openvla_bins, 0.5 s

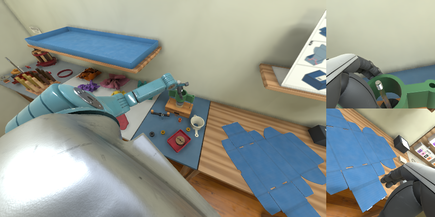R 531 445 337, 0 64 77, 73 -52 44, 96, tips 15 -12 123, 21 106 124, 4 106 125. L 128 -106 762, 41 60 68, -6 77 -64, 71, tips 15 -4 125, 24 -89 126, 6 -90 125. Base. Head 47 50. Camera 699, 0 -64 -77

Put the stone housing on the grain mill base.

128 128 128 128 128 128 255 128 128 128 128 128 128 128 128 128 128 130 131 128 128 128 150 128 128 128 128 128 128 128 128 128 128 128 128 128 128
